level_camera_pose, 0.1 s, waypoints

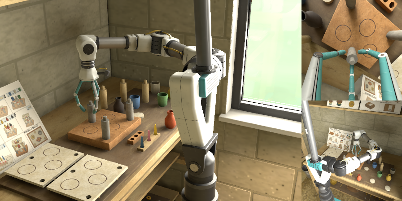R -284 774 1631, -1 100 -1, -43 -2 -90, 48, tips 0 -30 199, 26 15 199, -26 16 200. Base. Camera 887, -1 41 91, 100 2 0
R429693658499600499457498410048t500500500i500500500m500500500 B500500500

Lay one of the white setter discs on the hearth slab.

R430686658500600500457500410068t500490501i509505500m491505500 B500499500
